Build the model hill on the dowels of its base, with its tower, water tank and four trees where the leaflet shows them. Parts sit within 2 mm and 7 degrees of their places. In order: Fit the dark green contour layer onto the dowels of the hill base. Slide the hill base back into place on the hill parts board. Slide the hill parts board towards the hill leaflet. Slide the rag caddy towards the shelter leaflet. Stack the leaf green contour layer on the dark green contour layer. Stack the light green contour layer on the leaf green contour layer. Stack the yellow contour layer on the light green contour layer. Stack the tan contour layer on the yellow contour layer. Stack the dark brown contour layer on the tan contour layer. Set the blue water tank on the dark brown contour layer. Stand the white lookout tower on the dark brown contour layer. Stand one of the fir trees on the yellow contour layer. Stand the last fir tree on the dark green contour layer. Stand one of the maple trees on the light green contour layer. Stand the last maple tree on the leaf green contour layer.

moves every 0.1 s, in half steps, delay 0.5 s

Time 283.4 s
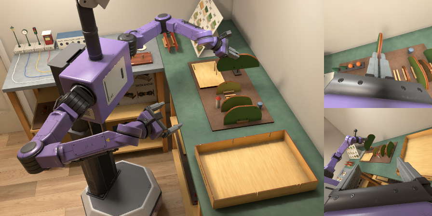C542 R495707471563531571559540430094e378710428 L582739612582556512485541410008e484717672

L452538553536532474500
L444544551537532475500
L436548550537532475500
L428552549537532475500e408478515
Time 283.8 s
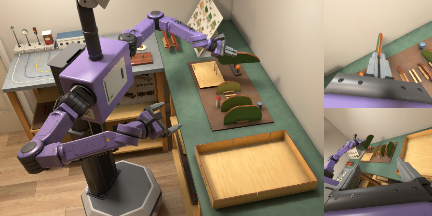C542 R495707471563531571559540430094e378710428 L580742621590542508479559422008e471715679

L420558547536532474500e404484514
L412562548536532474500e406492508
L407562546536532474500
L405566545537532475500
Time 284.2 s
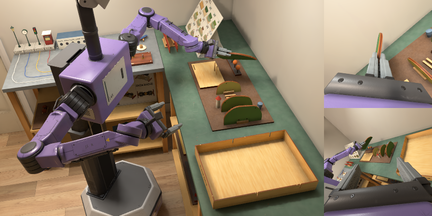C542 R495707471563531571559540430094e378710428 L573747629596528499477576439008e457712684

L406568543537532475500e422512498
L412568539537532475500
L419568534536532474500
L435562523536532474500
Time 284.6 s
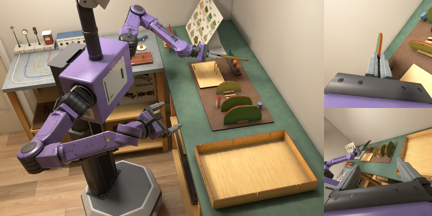C542 R495707471563531571559540430094e378710428 L562756637598516487480588458008e443710686

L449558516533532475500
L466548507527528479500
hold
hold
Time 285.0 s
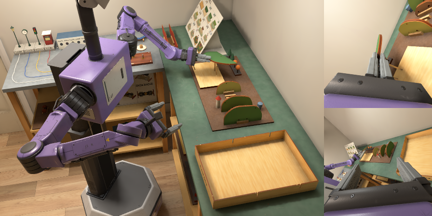C542 R495707471563531571559540430094e378710428 L548766644596507474487597478008e433712685

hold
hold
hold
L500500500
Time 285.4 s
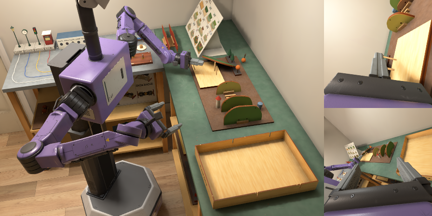C542 R495707471563531571559540430094e378710428 L540774646592501461497600495000e436712686

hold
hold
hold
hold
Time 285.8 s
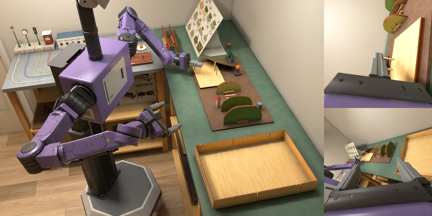C542 R495707471563531571559540430094e378710428 L540775646591500458499600498000e436713686

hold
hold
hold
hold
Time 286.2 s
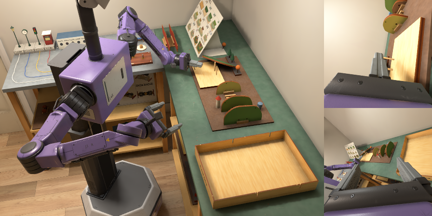C542 R495707471563531571559540430094e378710428 L540775646591500458499600498000e436713686

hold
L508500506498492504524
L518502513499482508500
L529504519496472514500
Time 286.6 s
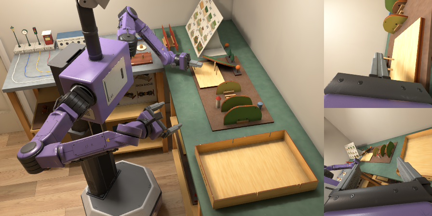C542 R495707471563531571559540430094e378710428 L540775646591500458499600498000e436713686

L535504525496464518500
L539504526495458522500
L538504528494456524500
L534504526492454523500
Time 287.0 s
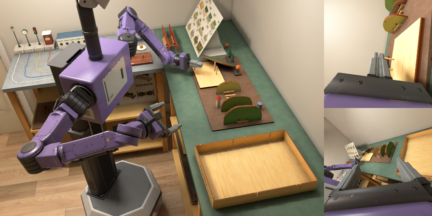C542 R495707471563531571559540430094e378710428 L540775647591501459498600497024e436713686

L531504525492454523500
L526504525493454525500
L522502523493454525500
L517502521493454525500
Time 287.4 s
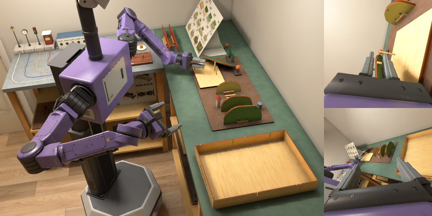C542 R495707471563531571559540430094e378710428 L546776650597508477490599494024e434715686

L511500520493452525500
L503498517493452525500
L496496514495452526500
L489494510495452526500
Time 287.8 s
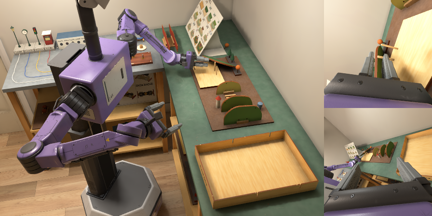C542 R495707471563531571559540430094e378710428 L551776654598519499481597487024e437716686

L483492508493454525500
L481492509494454524500
L482494510494454524500
L487498514494456524500
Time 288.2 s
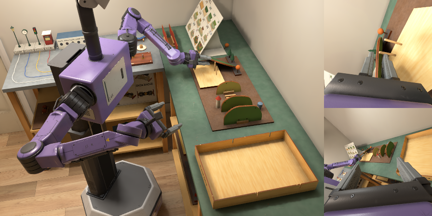C542 R495707471563531571559540430094e378710428 L553775657593531521474594478024e443714686

L494504517495458522500
L502510521496466518500
L507512519496474514500
L507510514499482508500
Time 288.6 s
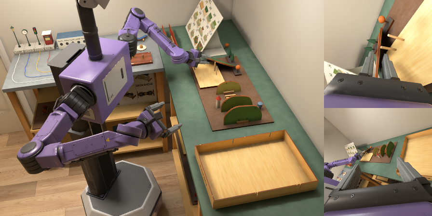C542 R495707471563531571559540430094e378710428 L550774659580543541469590468024e449715685

hold
hold
hold
hold
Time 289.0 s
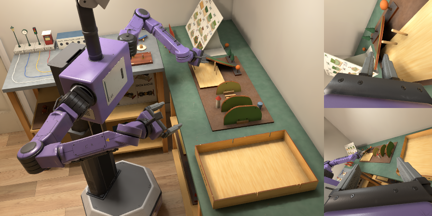C542 R495707471563531571559540430094e378710428 L550775661565552555467585459024e457716684

hold
L510510511
L520518520500502500500
L528524526
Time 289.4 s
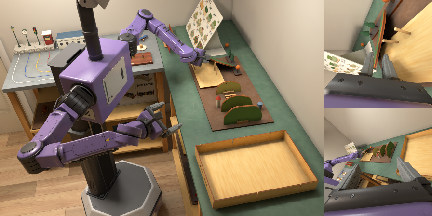C542 R495707471563531571559540430094e378710428 L550776663560554559467584457024e459717684

L528524526
L526522525
L521518522
L515512516
hold
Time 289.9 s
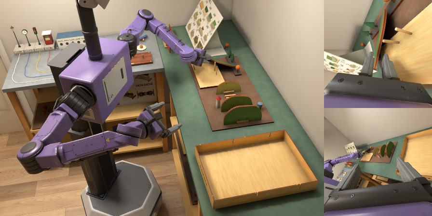C542 R495707471563531571559540430094e378710428 L552777664561554559467584457024e460717683

hold
hold
hold
L500500500500500500476
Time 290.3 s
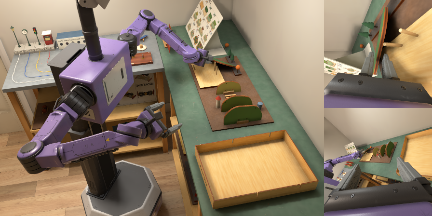C542 R495707471563531571559540430094e378710428 L556781668561554558467584457024e462717683

hold
hold
hold
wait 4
L501492498
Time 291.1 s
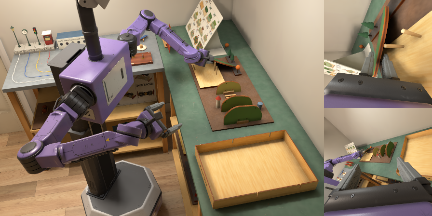C542 R495707471563531571559540430094e378710428 L557781668561554558467584457024e462717683

L500476496
L495458491502504495500
L488442483508514488500
L478436477513522482500
L469436471518530475500
L464442468519536471500
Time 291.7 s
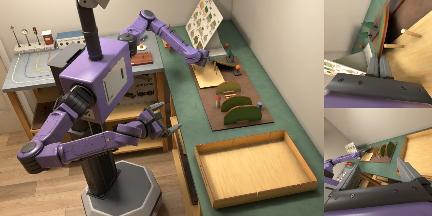C542 R495707471563531571559540430094e378710428 L557781668561554558467584457007e462717683

L461452465520538470500e423480509
L461468465520540470500e432478505
L460484462521538468500
L460504462521538468500
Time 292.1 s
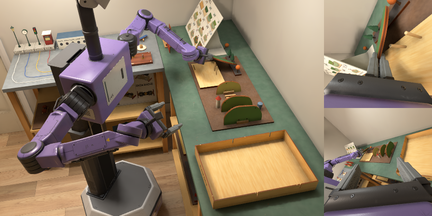C542 R495707471563531571559540430094e378710428 L555773666567549556469587462007e455716685

L458522461521540468500
L462536463522538470500
L464544464521538472500
L472546470518532475500
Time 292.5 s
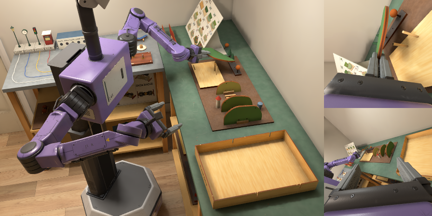C542 R495707471563531571559540430094e378710428 L549766661584532545477594477007e444714686

L479544478514528480500
L487534485508520486500
L493522492
hold
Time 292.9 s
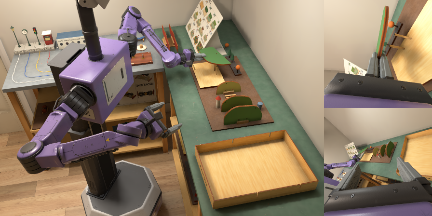C542 R495707471563531571559540430094e378710428 L543769656595513530489599491007e442713686

L499502497
hold
hold
L501502498503500499500
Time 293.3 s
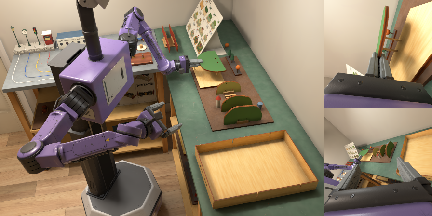C542 R495707471563531571559540430094e378710428 L540776652599501517499600499007e446714686

L501506498503502497500
L501510498
L501512498
L500512500
L500512500
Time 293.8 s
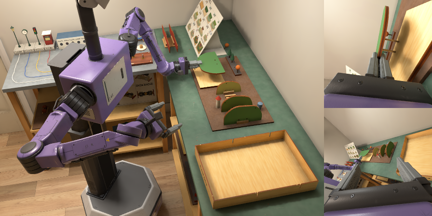C542 R495707471563531571559540430094e378710428 L540776652599501515500600499007e447714686

L500510500
hold
hold
hold
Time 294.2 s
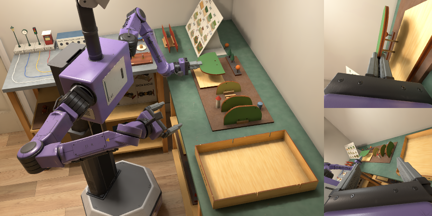C542 R495707471563531571559540430094e378710428 L540778652599499514501600501007e449715685

hold
L500508500
L500518500
L500526500
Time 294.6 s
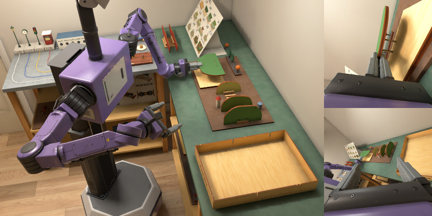C542 R495707471563531571559540430094e378710428 L540779652599499514501600501007e450716685

L500528500500500500512
L500522500
hold
hold
L498502499499500502500
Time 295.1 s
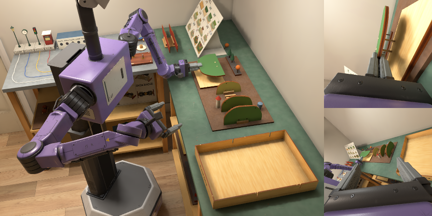C542 R495707471563531571559540430094e378710428 L540781652599499514501600501007e452717685

L498512499499500506500
L492522499497500512500
L475524497499500513500
L457522494498500510500
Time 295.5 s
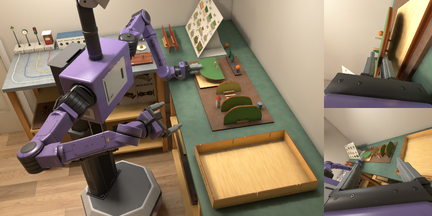C542 R495707471563531571559540430094e378710428 L540784652599499514501600501020e455718685

L447514491499500506500
L449508492
L465504495
hold
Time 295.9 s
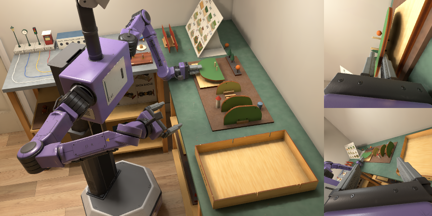C542 R495707471563531571559540430094e378710428 L539786652599503514496600500020e455717685

L492502499
hold
hold
hold
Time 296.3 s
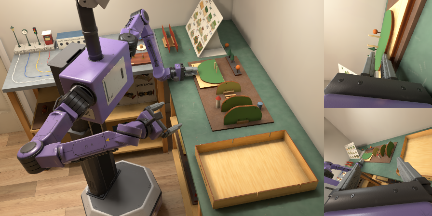C542 R495707471563531571559540430094e378710428 L532788651599506514494600500019e452717685

L515492505492496503480
L534482511482492505500
L556470517472486509500
L572462521464480512500
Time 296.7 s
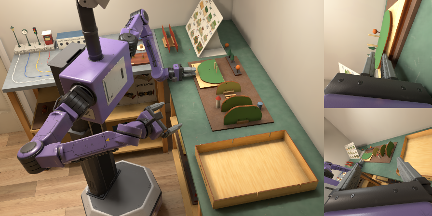C542 R495707471563531571559540430094e378710428 L531788650599506514494600500019e452717685

L580456523458478514500
L582456522455476513500
L581456521454478514500
L577458519454476514500
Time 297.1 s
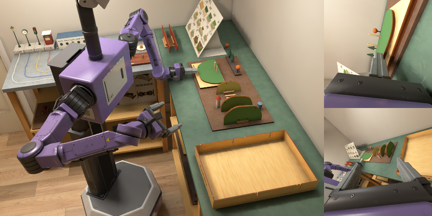C542 R495707471563531571559540430094e378710428 L534787652598509517492599493000e451716685

L572462519454476514500
L567464517454476514500
L564468514454476514500
L559470511454476514500
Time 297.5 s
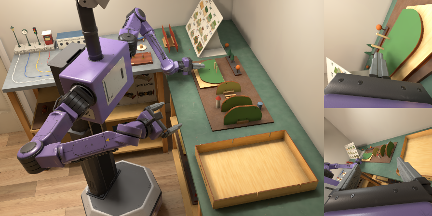C542 R495707471563531571559540430094e378710428 L547780655595521525487595471000e448715686

L553474509454476514500
L546478505454478514500
L539482502454478514500
L531486499454476514500
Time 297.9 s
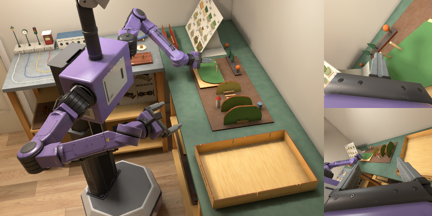C542 R495707471563531571559540430094e378710428 L557775658589534530485584448000e449716685

L523492493454476514500
L515496491456476515500
L508502488456476515500
L500506485456476515500
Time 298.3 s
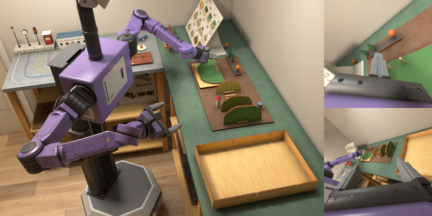C542 R495707471563531571559540430094e378710428 L565771659582548531487568428000e453717685

L496510485454476514500
L492512483454476514500
L492514483454476514500
L492516483456478515500
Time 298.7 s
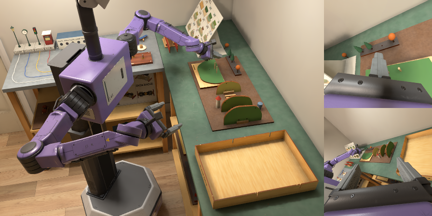C542 R495707471563531571559540430094e378710428 L568770658574561528493549413000e457718684

L494520484457478513500
L494522489461480513500
L495528491466482511500
L496538494474486508500
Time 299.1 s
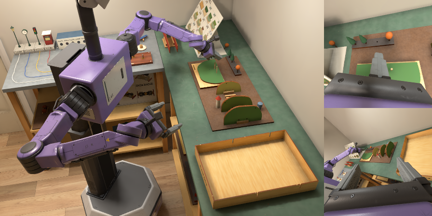C542 R495707471563531571559540430094e378710428 L567772656566572521502527404000e458719684

L497554497
L499566497
L498568499
L498560499
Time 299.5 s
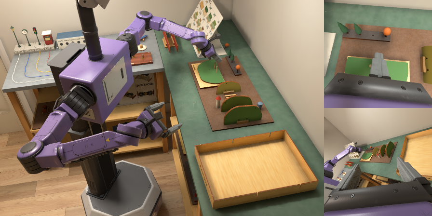C542 R495707471563531571559540430094e378710428 L566775654559580512511507401000e459719684

L499548502
L498536499
L498524499
hold
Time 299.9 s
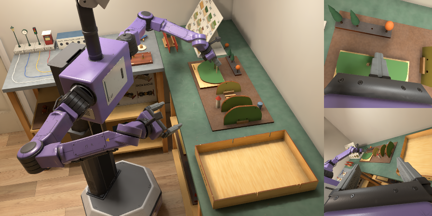C542 R495707471563531571559540430094e378710428 L566784653557582509515500401000e461719683

L500506500
hold
hold
L500504500499500502500
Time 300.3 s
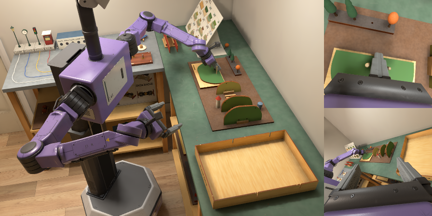C542 R495707471563531571559540430094e378710428 L566790653557582509515500401000e462720683

hold
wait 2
L500478500e494494504
L500450500e487492505
L503416499e481490507
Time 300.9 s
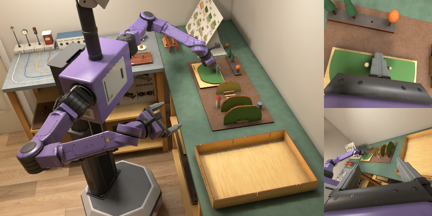C542 R495707471563531571559540430094e378710428 L566791653557582509515500401000e462720683

L503398488500500500524
L513404456
L524422418
L534436386
L538446368
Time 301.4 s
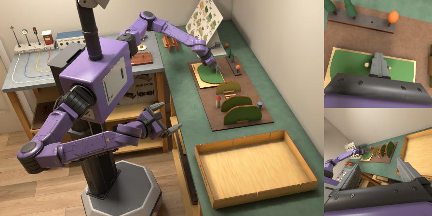C542 R495707471563531571559540430094e378710428 L566787653556582508515500401000e461719683

L540448362501500498500
L538450361
L537450354
L533454350496502498500
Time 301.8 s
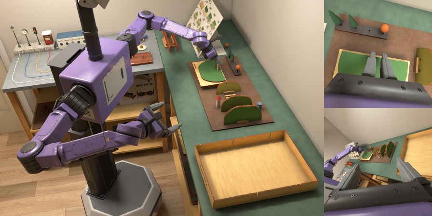C542 R495707471563531571559540430094e378710428 L568774647557582508515500401016e465718682

L529456348
L523462348
L516468347e581484418
L511472345496502498500e578488410
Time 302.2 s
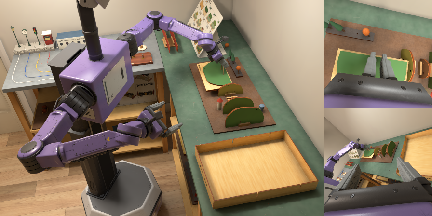C542 R495707471563531571559540430094e378710428 L574767628557582510515502401016e480716674

L503480341
L498484339495502498500
L491490340
L486496342495502498500
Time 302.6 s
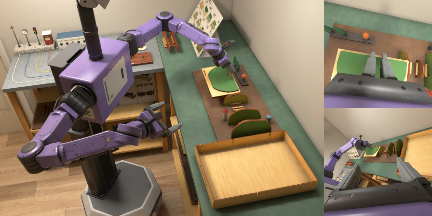C542 R495707471563531571559540430094e378710428 L578762607557582510516502401016e494713663

L483500343
L484506346
L493522354496504498500
L505534373
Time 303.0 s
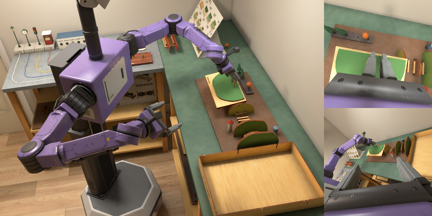C542 R495707471563531571559540430094e378710428 L579759585557581511516502401017e505711648

L516544411
L522544451
L520534480498500499500
R500498504 L512522497
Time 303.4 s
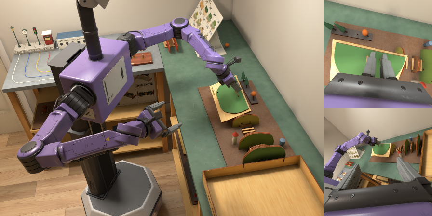C542 R495707471563531571559540430094e378710428 L577759563558581510516501401018e511709631

hold
hold
hold
hold
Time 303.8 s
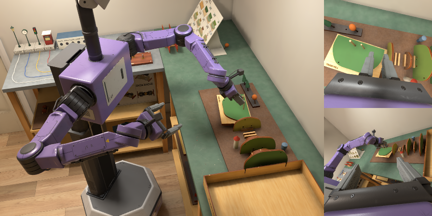C542 R495707470563531571559540430094e378710428 L579765548559580509514500401024e513712620

hold
hold
hold
hold
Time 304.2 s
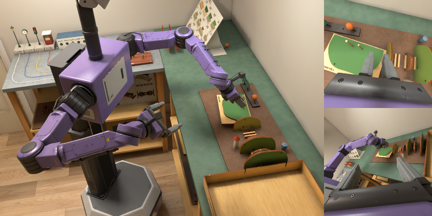C542 R495707471563531571559540430094e378710428 L580766548559580509515500401024e513713620

hold
hold
hold
hold
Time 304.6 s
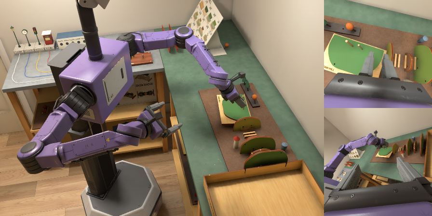C542 R495707471563531571559540430094e378710428 L580767548559580509515500401024e513713620

hold
hold
hold
L502502510500510500500
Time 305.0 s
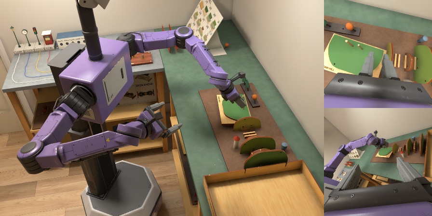C542 R495707471563531571559540430094e378710428 L580767548559580509515500401024e513713620

L504504520500520500500
L507506534500532500500
L506508545499542502500
L507508552499548502500
L507510553497550501500
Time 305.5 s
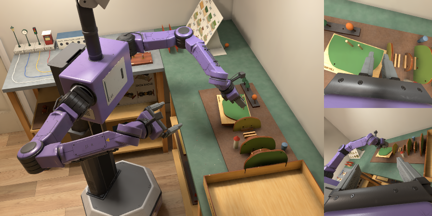C542 R495707471563531571559540430094e378710428 L580767548559580508514500401024e513713620

L506510555497550501500
L506510555497552501500
L506510555499552502500
L506510555499552502500
